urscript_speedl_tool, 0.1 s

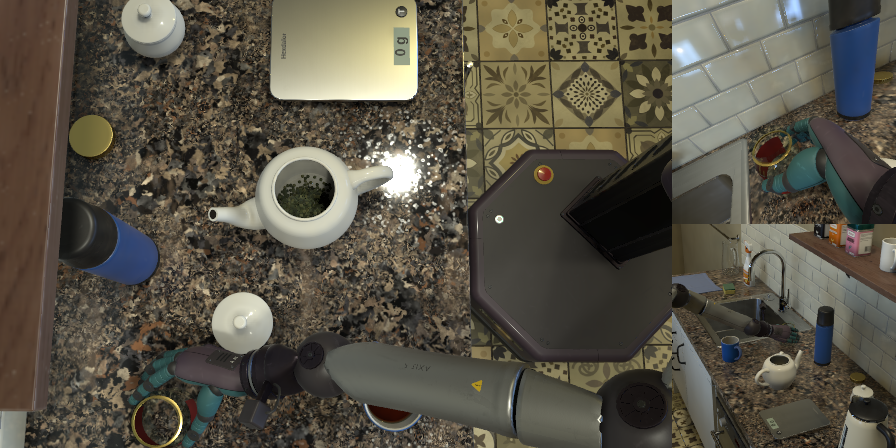R -221 956 -79, -53 56 -63, -78 -3 63, 72, tips 20 8 127, 26 97 127, 1 94 131, -13 107 122, -28 104 102. Camera 1022, -1 98 18, 100 1 0

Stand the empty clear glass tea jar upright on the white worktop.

speedl(in_tool([-0.007, -0.006, -0.020, 0.00, 0.00, 0.00]), a=5)
rq_move(60)
set_thumb([0.000, 0.000, 0.000])
set_index([0.000, 0.000, 0.000])
set_middle([0.000, 0.000, 0.000])
set_ring([0.000, 0.000, 0.000])
set_little([0.000, 0.000, 0.000])
